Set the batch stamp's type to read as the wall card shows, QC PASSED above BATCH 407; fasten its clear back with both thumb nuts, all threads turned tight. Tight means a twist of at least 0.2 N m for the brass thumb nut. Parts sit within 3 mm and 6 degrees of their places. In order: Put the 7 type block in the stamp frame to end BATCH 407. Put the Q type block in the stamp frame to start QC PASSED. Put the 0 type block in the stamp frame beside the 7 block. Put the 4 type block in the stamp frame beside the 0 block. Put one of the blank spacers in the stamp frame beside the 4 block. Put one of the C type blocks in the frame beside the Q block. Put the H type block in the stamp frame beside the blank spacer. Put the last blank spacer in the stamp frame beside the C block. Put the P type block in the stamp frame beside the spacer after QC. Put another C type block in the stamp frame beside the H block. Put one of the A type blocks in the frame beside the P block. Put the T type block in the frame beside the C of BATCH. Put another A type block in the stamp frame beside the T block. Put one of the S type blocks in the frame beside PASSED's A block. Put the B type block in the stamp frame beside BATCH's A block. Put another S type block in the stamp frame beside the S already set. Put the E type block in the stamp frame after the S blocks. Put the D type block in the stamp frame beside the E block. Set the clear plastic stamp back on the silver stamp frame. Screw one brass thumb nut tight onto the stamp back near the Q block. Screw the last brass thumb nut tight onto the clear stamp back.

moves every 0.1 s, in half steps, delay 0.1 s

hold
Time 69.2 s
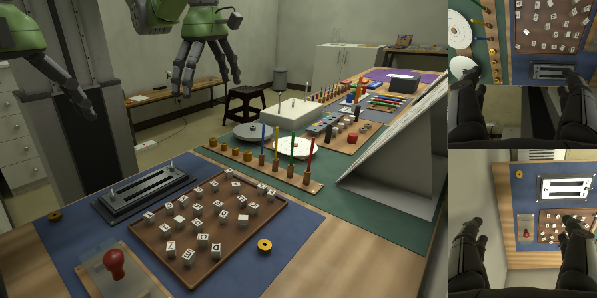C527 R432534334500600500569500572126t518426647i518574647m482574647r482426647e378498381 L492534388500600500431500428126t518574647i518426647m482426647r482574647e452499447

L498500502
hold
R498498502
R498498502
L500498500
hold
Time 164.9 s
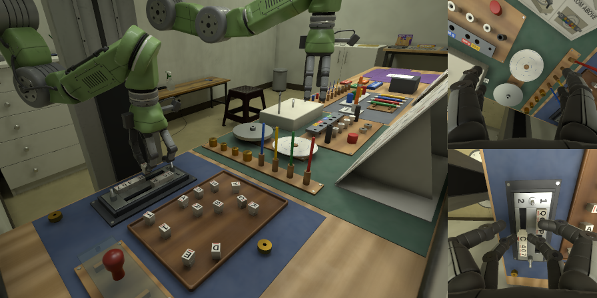C527 R455579384493599507572510431045t518469631i518531630m482515649r482484649e390535406 L562547422500600500474500403126t518574647i518426647m482426647r482574647e496506455

R498514502
Re492482504
Re494482504
Re494480504
Re494480504
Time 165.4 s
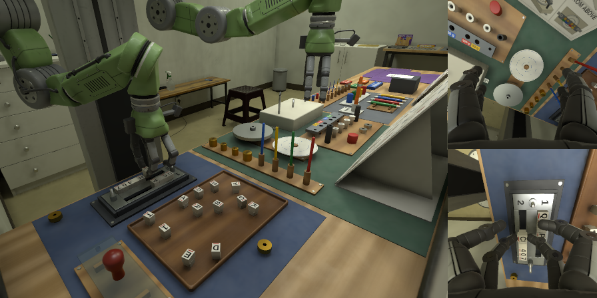C527 R455581384492599507572510431045t518469631i518531630m482515649r482484649e390536406 L562547422500600500474500403126t518574647i518426647m482426647r482574647e496506455

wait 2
R496502498
R492504496502500500500
R494504496
R496506498
hold
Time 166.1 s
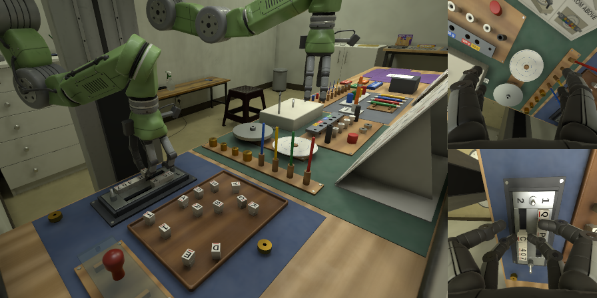C527 R455582384492599508572511431045t518469631i518531630m482515649r482484649e390536407 L562547422500600500474500403126t518574647i518426647m482426647r482574647e496506455

R498504500
R500502500498498498500
R498502500496498496500
R496504502494500494500
R494508504492500492500
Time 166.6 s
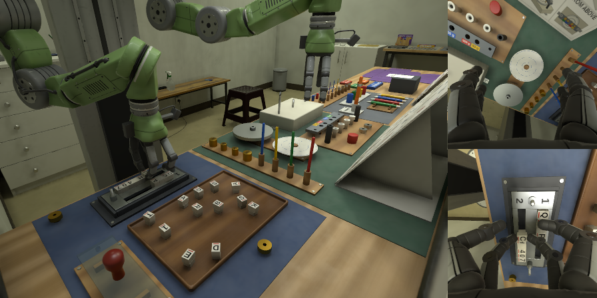C527 R455583383493600507573509432045t518469631i518531630m482515649r482484649e389537407 L562547422500600500474500403126t518574647i518426647m482426647r482574647e496506455

R496508504492500492500
R496504504492500492500
hold
hold
hold
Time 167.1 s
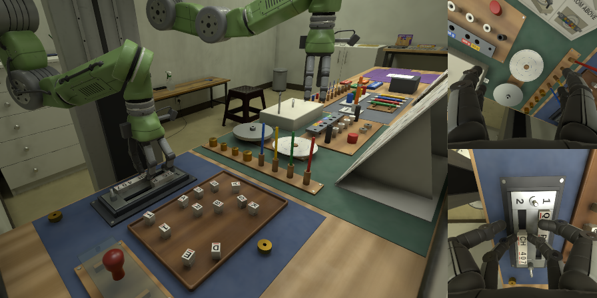C527 R454585384499600501573501431045t518469631i518531630m482515649r482484649e384537409 L562547422500600500474500403126t518574647i518426647m482426647r482574647e496506455

Rm500505500r500497500
Rm500504499r500495500
Rm500504499r500495500
Rm500504500r500497500
Rm500503500r500499499
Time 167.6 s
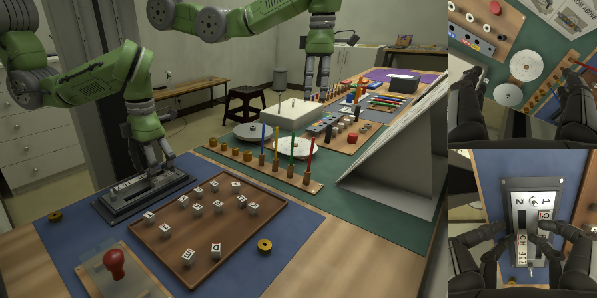C527 R454585384499600501573501431045t518469631i518531630m482518648r482480649e384537409 L562547422500600500474500403126t518574647i518426647m482426647r482574647e496506455

R498500500r500501499
Rm500504499r500501499
hold
Rm500505499
Rm500505501
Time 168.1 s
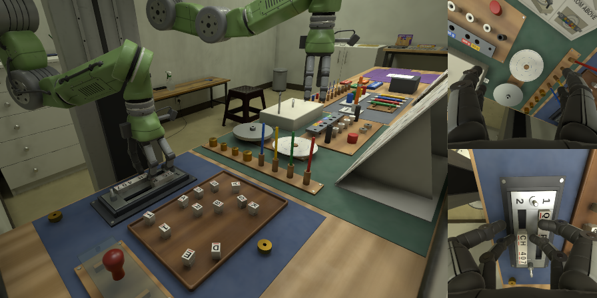C527 R454585384499600501573501431045t518469631i518531630m482520647r482480648e384537409 L562547422500600500474500403126t518574647i518426647m482426647r482574647e496506455

Rm500504502
Rm500500502
R498498500m500498501
R498488500m500498501
R498476500m500500501
R502464498500494500500m500501500r500499499
R506462494500482500500
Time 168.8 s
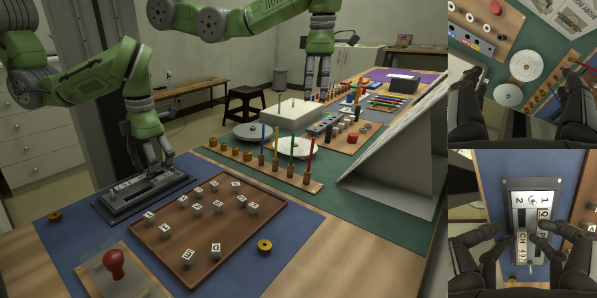C527 R454582384499600501573501431045t518469631i518531630m482519648r482480648e384537409 L562547422500600500474500403126t518574647i518426647m482426647r482574647e496506455

R515472484500454500500m500501499
R527486473500426500500m500501499
R537496461500402500500
R542500453500390500500
R542500447500382500500
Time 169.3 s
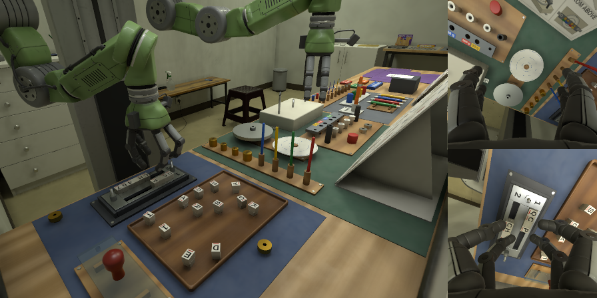C527 R460577378499600500596501473045t518469631i518531630m482521647r482479647e392535406 L562547422500600500474500403126t518574647i518426647m482426647r482574647e496506455

R542500443498382498500
R540506443500388498500
R538512447500398498500
R527514461500424498500
R517516475498452498500
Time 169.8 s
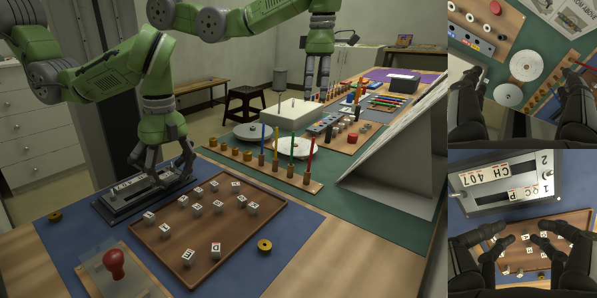C527 R471578364500600501575500566045t518469631i518531630m482521647r482479647e405532399 L562547422500600500474500403126t518574647i518426647m482426647r482574647e496506455

R506514488498476500500
R500510498
hold
hold
hold
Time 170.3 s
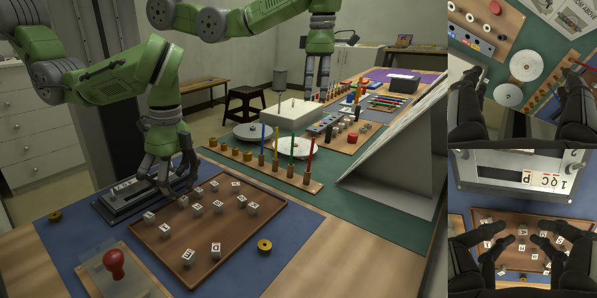C527 R473582361500600500558500581045t518469631i518531630m482521647r482479647e407532397 L562547422500600500474500403126t518574647i518426647m482426647r482574647e496506455

R498500500
R498502500
R498510502
R498520502500502498500
R498524502
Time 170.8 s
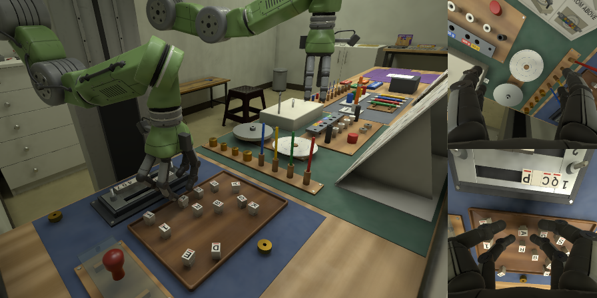C527 R473583361500600500559500581045t518469631i518531630m482521647r482479647e407532398 L562547422500600500474500403126t518574647i518426647m482426647r482574647e496506455

R498522500
hold
R498504500
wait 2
Rm500496501r500505500
Rr500504501
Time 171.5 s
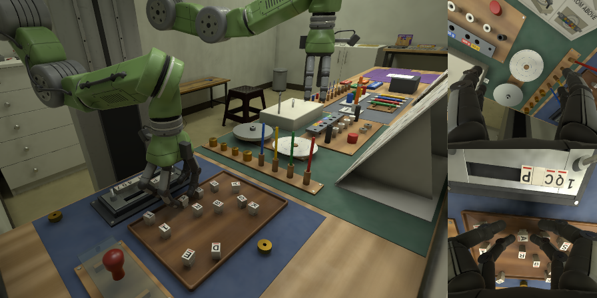C527 R473587361500600500559500581045t518469631i518531630m482521647r482479647e406533398 L562547422500600500474500403126t518574647i518426647m482426647r482574647e496506455

Rm500496501r500504501
Rm500495500r500505500
Rm500494499r500506499
Rm500494499r500506499
Rm500494499r500507499
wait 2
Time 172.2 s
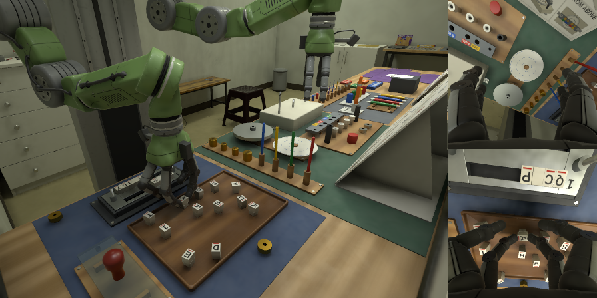C527 R473587361500600500559500581045t518469631i518531630m482516648r482484649e406533398 L562547422500600500474500403126t518574647i518426647m482426647r482574647e496506455

R498486502
R498472502
R496458504500506500500
R492454508500518502500
R483466517498546502500
R477482527498574504500
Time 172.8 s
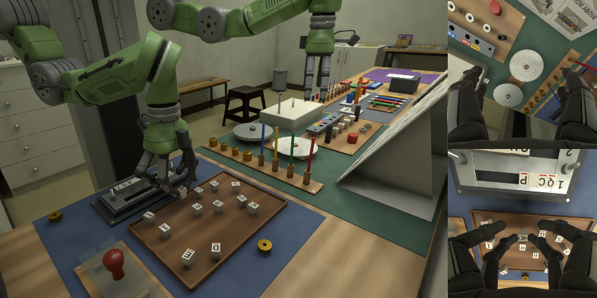C527 R473580362500600500564500577045t518469631i518531630m482516649r482485649e406532398 L562547422500600500474500403126t518574647i518426647m482426647r482574647e496506455

R469494535498598506500
R467498535498610506500
R465500533498616506500
R465502529500618506500
R467500525504614506500
